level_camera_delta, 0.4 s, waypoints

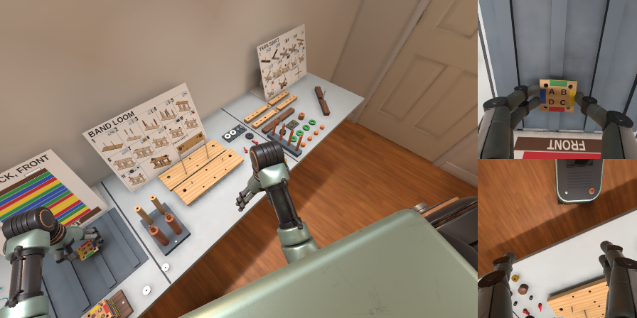R 71 652 322, 0 100 0, -92 0 -38, 126, tips 0 -75 146, 12 74 147, -12 74 147. L -509 738 177, 0 100 0, -71 0 -70, 50, tips 0 34 145, 12 -33 147, -12 -33 147. Base. Camera 786, 0 80 60, 100 0 0

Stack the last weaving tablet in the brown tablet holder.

R500500499500500500500 L583431371500499500486t500495499i500504499m500504499 B500500500
